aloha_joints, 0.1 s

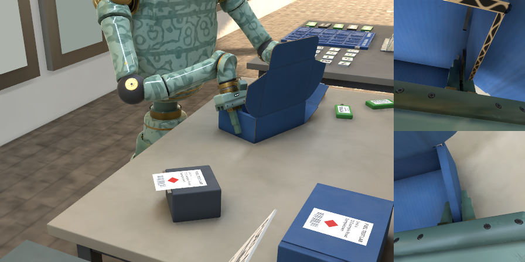R joints 41 16 -62 105 57 -118 104, 455 -50 28, 40 0 -92, -1 -100 0, 9. L joints 27 32 -39 113 55 -106 -104, 473 191 27, 42 -2 -91, 5 100 0, 2. Torso joints 329. Base. Camera 1365 -1010 589, -70 60 -40, 65 76 0
[0.478, 0.553, -0.684, 1.980, 0.963, -1.856, -1.815, 0.02, 0.722, 0.284, -1.077, 1.840, 0.993, -2.061, 1.812, 0.08, 0.329, 0.000, 0.000, 0.000]

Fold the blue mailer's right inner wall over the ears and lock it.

[0.471, 0.555, -0.691, 1.964, 0.944, -1.819, -1.837, 0.00, 0.708, 0.294, -1.104, 1.804, 0.921, -1.970, 1.776, 0.07, 0.327, 0.000, 0.000, 0.000]
